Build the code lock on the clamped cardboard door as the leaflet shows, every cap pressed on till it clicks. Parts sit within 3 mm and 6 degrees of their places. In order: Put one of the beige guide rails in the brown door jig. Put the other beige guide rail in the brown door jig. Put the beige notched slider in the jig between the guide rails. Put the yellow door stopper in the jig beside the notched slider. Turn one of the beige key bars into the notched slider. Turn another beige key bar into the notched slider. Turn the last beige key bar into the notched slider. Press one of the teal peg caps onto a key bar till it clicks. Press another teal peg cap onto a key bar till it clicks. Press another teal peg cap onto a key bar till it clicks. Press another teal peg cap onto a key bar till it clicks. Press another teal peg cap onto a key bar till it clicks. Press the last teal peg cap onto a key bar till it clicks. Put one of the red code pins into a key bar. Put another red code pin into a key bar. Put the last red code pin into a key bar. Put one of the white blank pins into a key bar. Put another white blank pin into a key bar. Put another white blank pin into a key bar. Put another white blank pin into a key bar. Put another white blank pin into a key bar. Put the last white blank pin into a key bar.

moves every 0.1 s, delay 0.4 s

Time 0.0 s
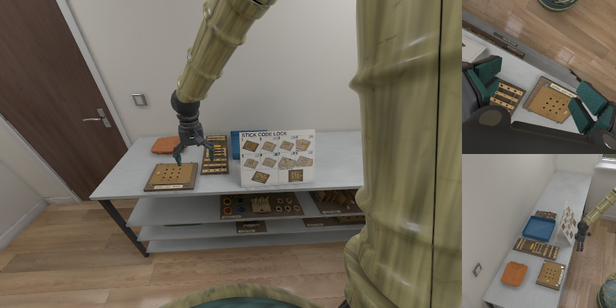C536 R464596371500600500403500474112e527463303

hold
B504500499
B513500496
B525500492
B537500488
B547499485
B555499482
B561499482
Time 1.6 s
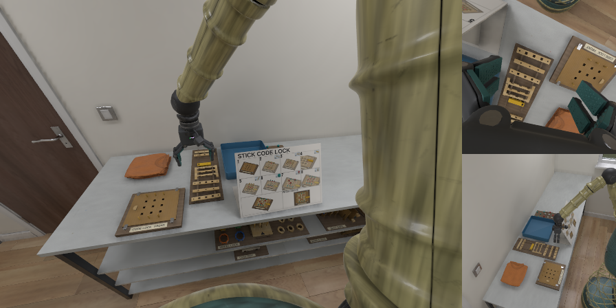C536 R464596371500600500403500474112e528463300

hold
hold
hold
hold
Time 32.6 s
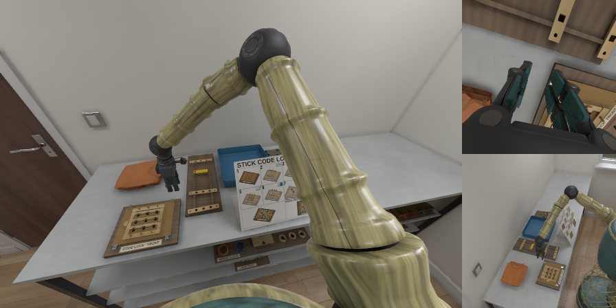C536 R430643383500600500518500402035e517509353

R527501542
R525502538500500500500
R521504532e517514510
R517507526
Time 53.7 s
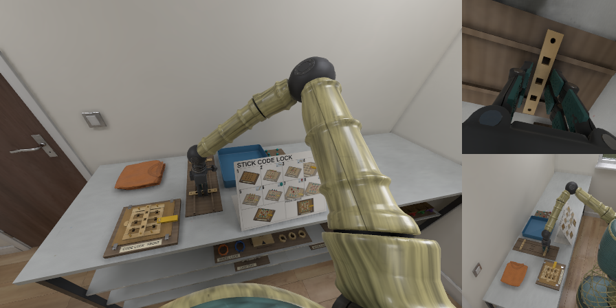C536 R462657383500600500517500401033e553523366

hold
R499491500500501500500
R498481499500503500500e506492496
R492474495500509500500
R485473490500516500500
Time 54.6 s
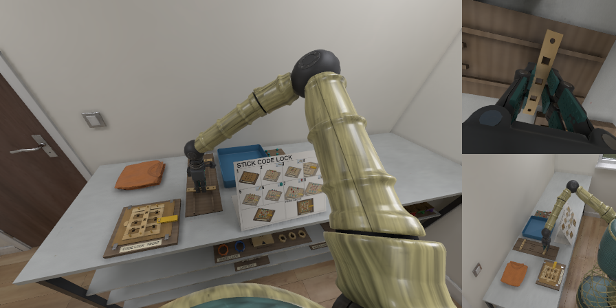C536 R460649382500600500507500400022e553519364

R471496482500519500500
R471497482500518500500
R471498481500518501500
R472499481500518501500e470493489
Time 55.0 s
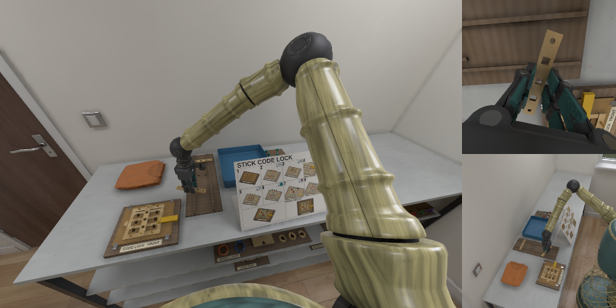C536 R449642375501600500479500402022e543511359

R473499482500518500500e470495489
R473500483500518500500
R472500482500519500500
R472500481500519500500
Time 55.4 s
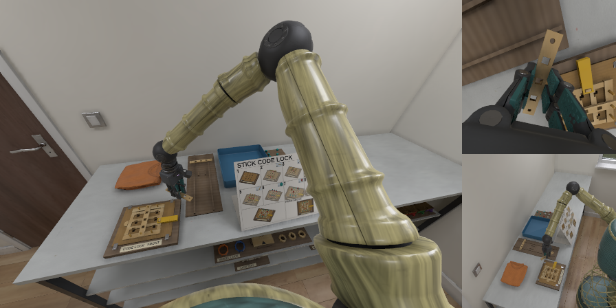C536 R436641367500600500453501412022e528506354

R472500481500518501500
R472499482500518501500e472497485
R472499482500518500500
R471500481500518500500
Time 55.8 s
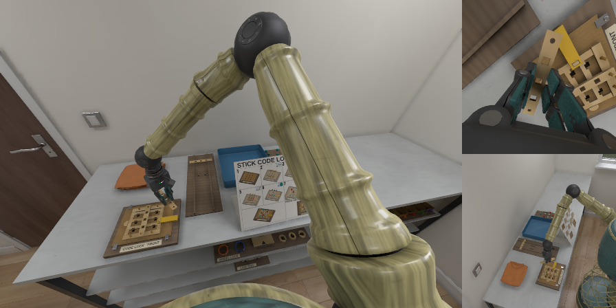C536 R424641359501600501430501428022e514503348

R470501480500518500500
R470502479500518500500
R471503481500517501500e472503483
R474506483500515501500e476506487
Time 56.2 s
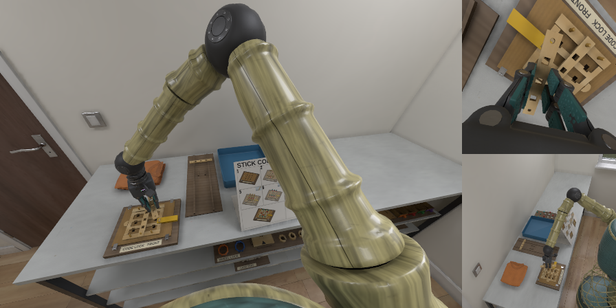C536 R412641351501600501413501450022e500502341

R483510489500510500500e485511498
R493513495500505500500e495514509
R498511499
R501508500
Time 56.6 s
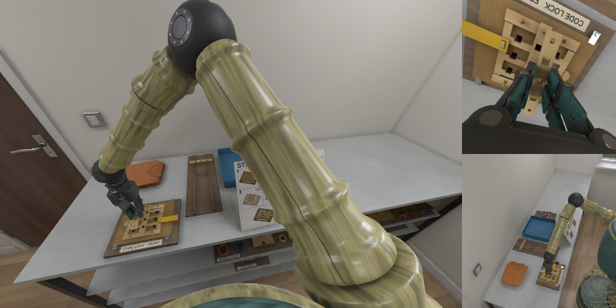C536 R399642343501600501403501475022e487502332

R500503500
hold
hold
hold
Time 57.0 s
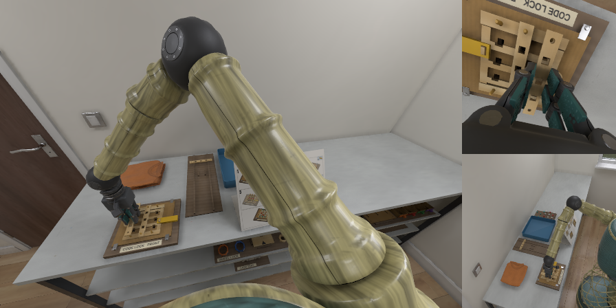C536 R396647341501600500402501481022e482507333

R500500499499500500500
R499501499
R500502500499501500500
hold
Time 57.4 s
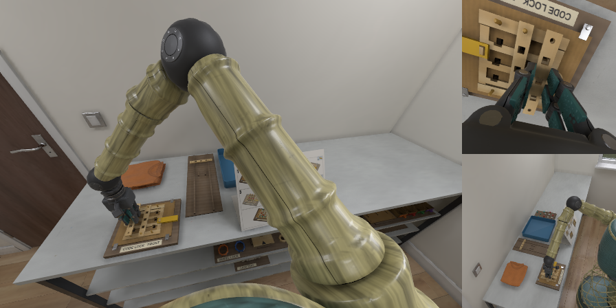C536 R396648341501600500402501481022e482507333

R500501500
R500502499
R500503499
R500503500
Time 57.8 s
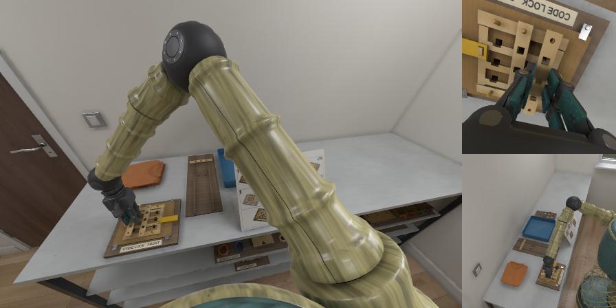C536 R396648341501600499402501482022e482508334

R500504500
R500505500
R500506500e501507506
R500506500e504508509
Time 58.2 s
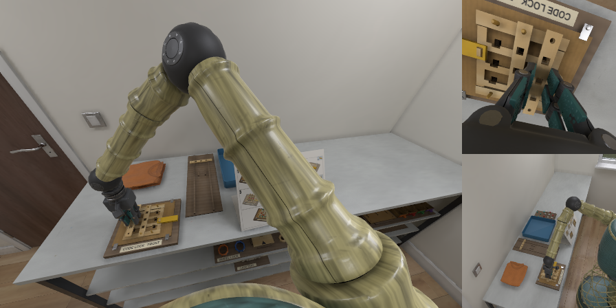C536 R396649341501600499402501482022e482508334

R500504500e504507508
R500503500e504506507
Re503504505
hold
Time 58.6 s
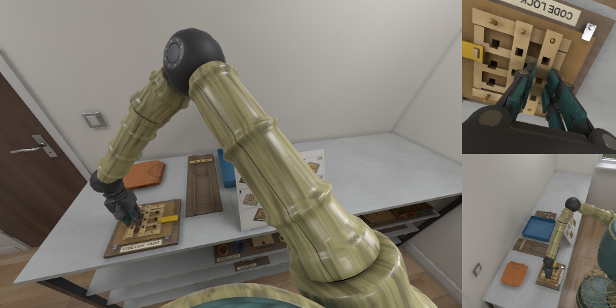C536 R396652341501600499402501482022e482510335

hold
hold
R500500500500500500510
R500500500500500500505
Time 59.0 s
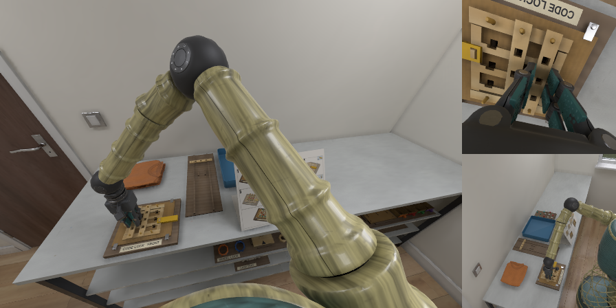C536 R396653341501600499402501482022e483513338

hold
hold
hold
hold
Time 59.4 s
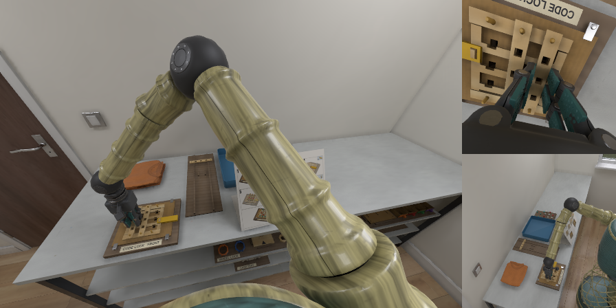C536 R396653341501600499402501482029e483512338

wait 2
R500491500500499500500
R501483502500498500506
R504476509500495500500
R508475517500490500500
R514479531500486500500e530500520
